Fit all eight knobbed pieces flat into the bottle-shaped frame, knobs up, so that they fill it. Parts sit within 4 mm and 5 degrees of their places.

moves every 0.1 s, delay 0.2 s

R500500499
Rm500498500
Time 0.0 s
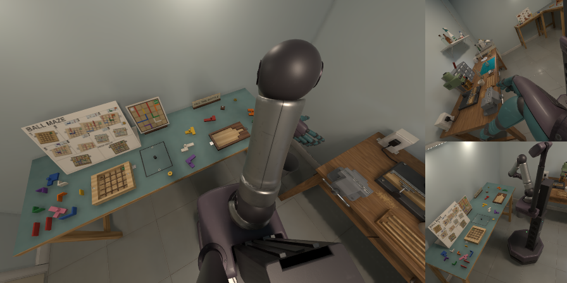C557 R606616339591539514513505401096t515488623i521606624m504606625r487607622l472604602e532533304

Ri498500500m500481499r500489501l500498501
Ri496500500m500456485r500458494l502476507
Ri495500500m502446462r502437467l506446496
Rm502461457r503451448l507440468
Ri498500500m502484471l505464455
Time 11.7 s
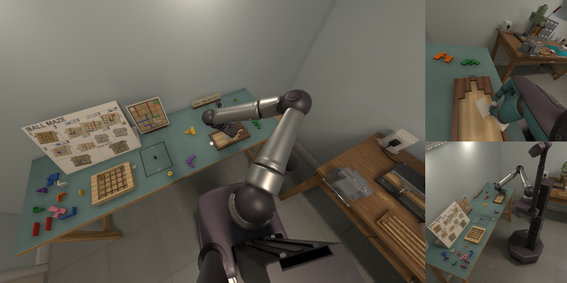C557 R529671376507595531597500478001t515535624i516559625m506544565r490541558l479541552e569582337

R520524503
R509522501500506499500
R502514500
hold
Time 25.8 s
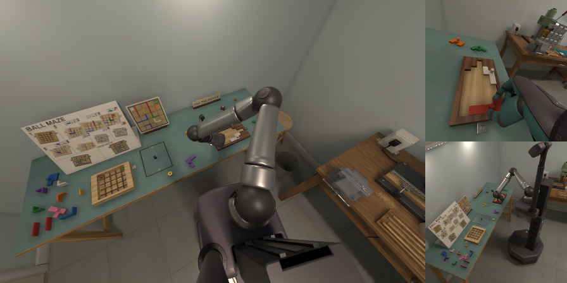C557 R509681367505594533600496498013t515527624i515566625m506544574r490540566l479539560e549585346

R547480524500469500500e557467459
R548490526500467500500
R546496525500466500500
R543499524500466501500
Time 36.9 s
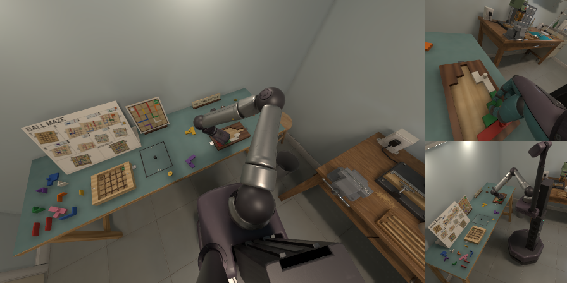C557 R518685372513595529592500460002t516535625i516559625m507545565r490542557l478541553e552586345

Rt500496500i500505500
Ri499503500
Rt500497500m500499503r500500502l500500502
Rm500499505r500500504
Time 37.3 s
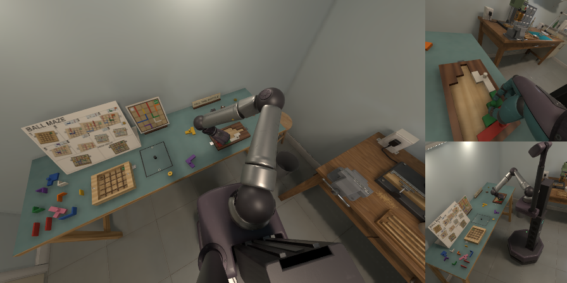C557 R518686372513595529592500460007t515532625i516563625m507545565r490542557l478541553e552586346

Rm499500504r500499503l501498503
Rm499501504r500500502l501498503
Rm500501503r500500502l501499503
Rm500500502r500500502l500500502
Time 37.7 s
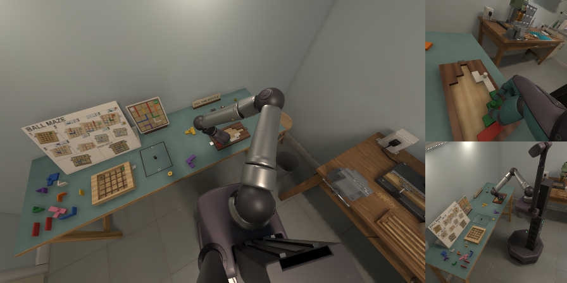C557 R518686372513595529592500460010t515529625i515564625m507544569r490541561l478540555e552586346

Rm500500502r500500502l500500502
Rr500500502
R501497499t500498500i500503500m500500502r500500502
R500487499l500500501
R497475498500499500500r500499501
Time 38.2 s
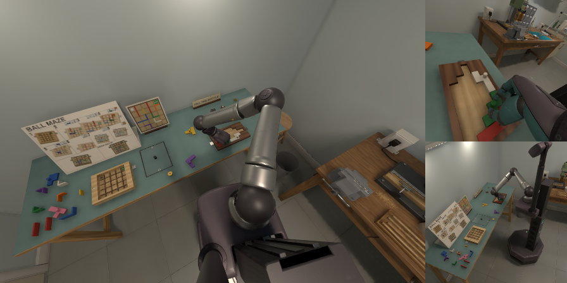C557 R518686372513595529592500460010t515529625i515564625m506544573r490541564l479539559e552586346

R485463496500495500500
R469460492500490500500r500499501
R450467489501485500500e472486500
R438480485501481499500e460496506
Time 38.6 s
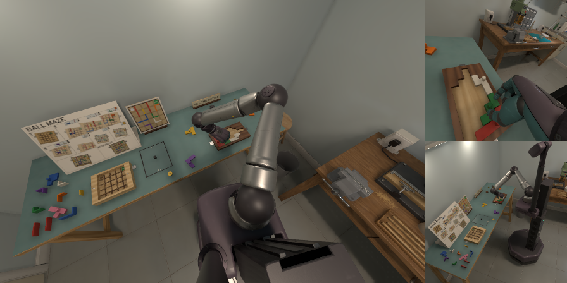C557 R516679372512595529592500462013t515527625i515567625m506544574r490540566l478539560e552581344

R431491484501478499500e452504508
R428497484501476500500e448505507
R428499483501474500500e448506504
R428499483502472501500e448506501
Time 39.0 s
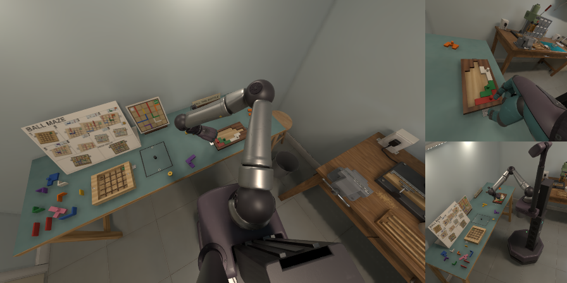C557 R493670367505595532599499485013t515527625i515567625m506544574r490540566l478539560e540578345

R428500483502471501500e450505498
R429499484502470501500e452506496
R429499484502469501500
R429499484501469501500
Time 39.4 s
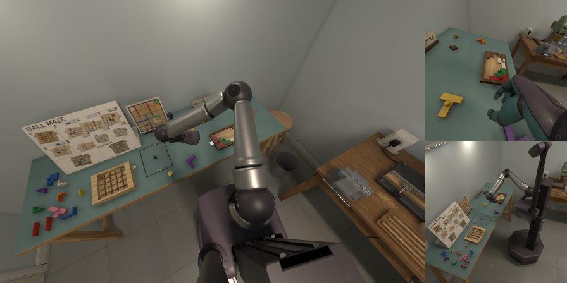C557 R467670362494594533598500519013t515527625i515567625m506544574r490540566l478539560e522580346

R429500484501469501500
R429500485501469501500
R429499485502470502500e464508489
R429499485502470502500e467509489
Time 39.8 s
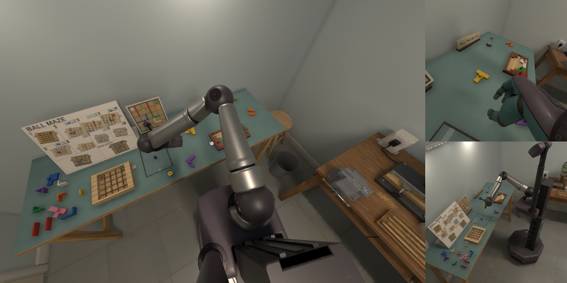C557 R442670356482594530584499553013t515527625i515567625m506544574r490540566l478539560e506581343

R429499485501472502500e467511488
R429499485501473502500e467512487
R429498485501476502500
R431498486501478502500
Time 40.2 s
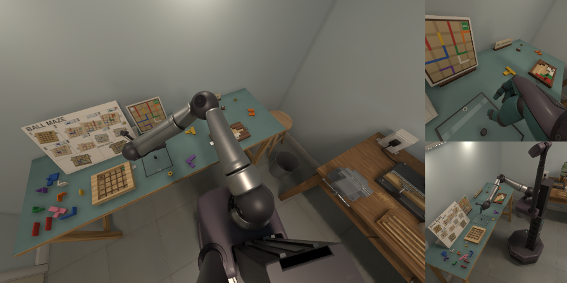C557 R416670351471593523561499579013t515527625i515567625m506544574r490540566l478539560e493584339

R438499487500482502500
R446499489500485502500
R457499491500489501500
R467499494500492501500
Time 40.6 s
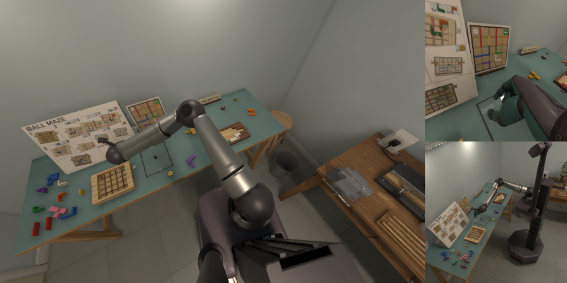C557 R392670346465592515539500592013t515527625i515567625m506544574r490540566l478539560e482588333

R481499496
hold
hold
hold
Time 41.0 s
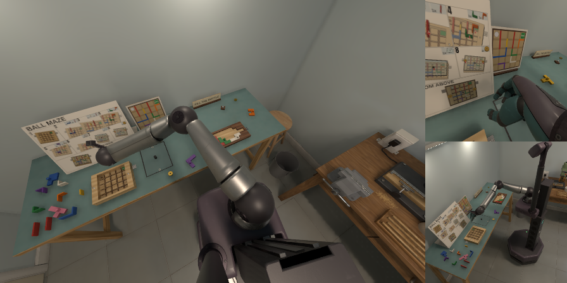C557 R381670344463592512530500595013t515527625i515567625m506544574r490540566l478539560e475592329

hold
hold
R502498500
hold
R502498500
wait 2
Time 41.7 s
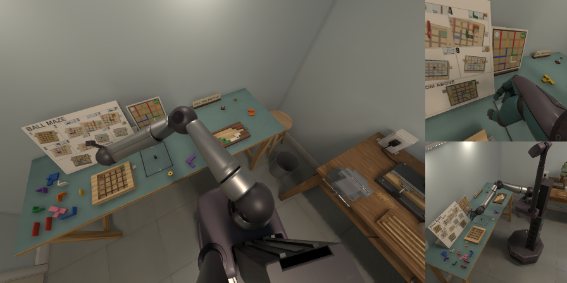C557 R381670344463592512530500595013t515527625i515567625m506544574r490540566l478539560e475592329

B500502500
B498508500
B496516500
B493525500
B491533500
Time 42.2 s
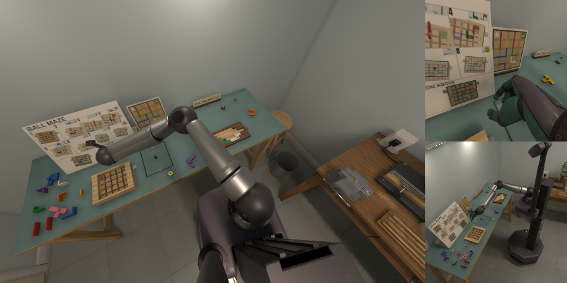C557 R381670344463592512530500595013t515527625i515567625m506544574r490540566l478539560e474592328

B489541500
B488547501
B486553501
B485557501
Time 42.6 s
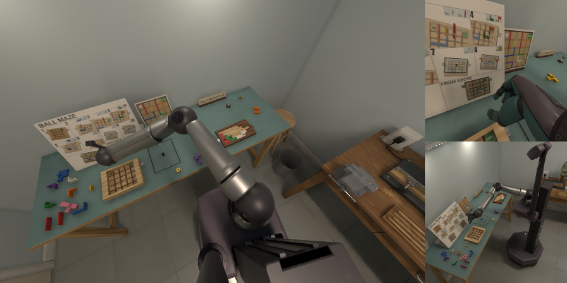C557 R381670344463592512530500595013t515527625i515567625m506544574r490540566l478539560e474592328

B484561500
B484563500
B483565500
B483565501
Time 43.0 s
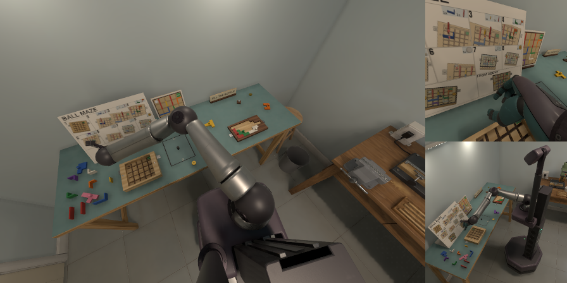C557 R381670344463592512530500595013t515527625i515567625m506544574r490540566l478539560e475592329

B483563501
B484561500
B485558500
B486554500
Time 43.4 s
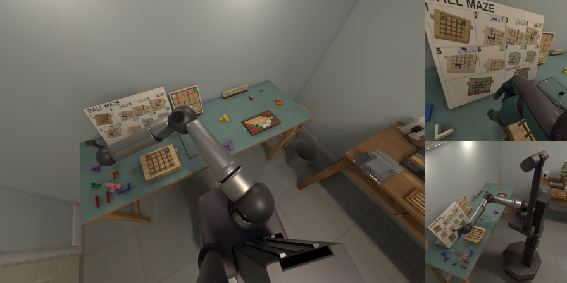C557 R381670344463592512530500595013t515527625i515567625m506544574r490540566l478539560e472592327

B487548501
B489541500
B491534500
B493527500
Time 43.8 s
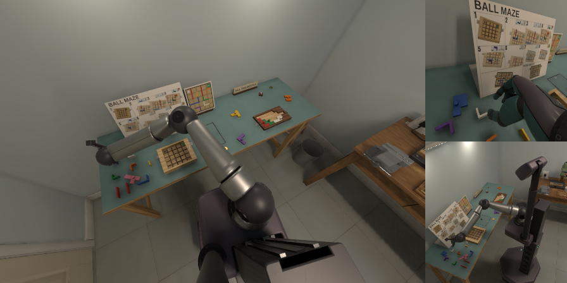C557 R382670344463592512530500595013t515527625i515567625m506544574r490540566l478539560e476591329

B495519501
B498510500
hold
hold
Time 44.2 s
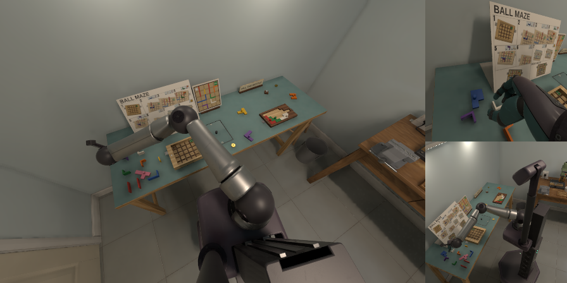C557 R382670344463592512530500595013t515527625i515567625m506544574r490540566l478539560e476591329

hold
hold
hold
hold
